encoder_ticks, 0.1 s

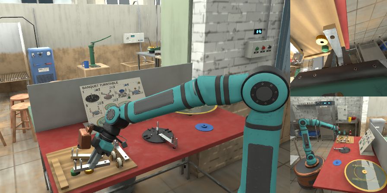R joints -45 -3 117 38 50 -74, 416 508 75, -9 57 -81, -99 -16 0, 21. Camera -443 540 626, 91 -29 -30, -31 -95 -3
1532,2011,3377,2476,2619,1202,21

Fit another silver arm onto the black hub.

1532,2009,3371,2474,2625,1208,9
